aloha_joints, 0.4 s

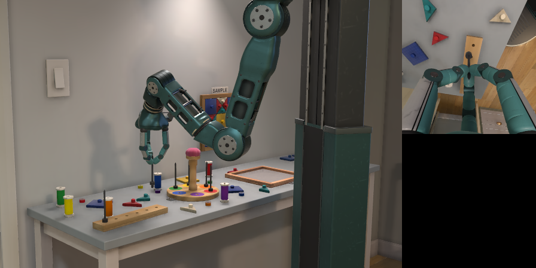R joints 37 9 125 -26 -101 -150, 336 -250 165, 0 0 -100, -18 98 0, 0, tips 0 -9 151, 8 4 152, -6 3 152. Torso joints 696. Base. Camera 650 1326 481, -28 -95 -15, -96 28 1
[0.640, 0.161, 2.178, -0.460, -1.766, -2.617, 0.00, 0.000, -0.009, 0.151, 0.008, 0.004, 0.152, -0.006, 0.003, 0.152, 0.696, 0.000, 0.000, 0.000]

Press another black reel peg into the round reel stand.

[0.822, 0.166, 2.217, -0.530, -1.840, -2.568, 0.00, 0.000, 0.000, 0.147, -0.004, -0.003, 0.144, 0.006, -0.004, 0.144, 0.696, 0.000, 0.000, 0.000]
